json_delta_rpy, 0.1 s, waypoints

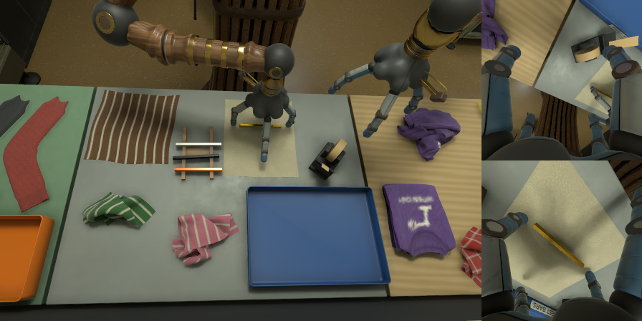R 436 3 29, 4 0 -100, 0 100 0, 172, tips 0 -96 179, 146 0 158, 0 96 179, -143 0 160. L 460 287 219, 0 -1 -100, 97 -26 0, 195, tips 0 110 179, 110 0 179, 0 -110 179, -110 0 179. Base. Camera 890 -125 800, -37 7 -93, 1 100 7

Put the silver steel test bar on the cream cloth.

{"right": {"position": {"x": 0.0, "y": 0.0, "z": 15.0}, "rotation": {"roll": 0.3, "pitch": -0.2, "yaw": 0.1}, "thumb": {"thumb_x": 0.0, "thumb_y": 0.2, "thumb_z": 0.0}, "index": {"index_x": -0.9, "index_y": 0.0, "index_z": 1.0}, "middle": {"middle_x": 0.0, "middle_y": 0.5, "middle_z": -0.4}, "ring": {"ring_x": -4.2, "ring_y": 0.0, "ring_z": -4.1}}, "left": {"position": {"x": -0.1, "y": -0.1, "z": 0.5}, "rotation": {"roll": 0.0, "pitch": -0.3, "yaw": 0.8}}, "base": {"forward": 0.2, "left": -0.6, "turn_left": 0.0}}
